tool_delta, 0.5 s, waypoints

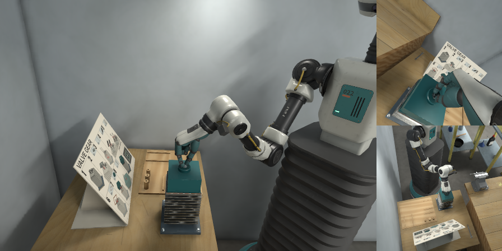R 24 451 655, -4 100 -3, -100 -4 -6, 0, tips 10 40 125, 23 55 126, 7 44 69, -10 42 62, -22 41 56. Base. Camera 698, 3 43 90, 100 -8 0

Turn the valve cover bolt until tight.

R500500502500500500500t511511494i496490495m500500499r500500500l500500499 B500500500
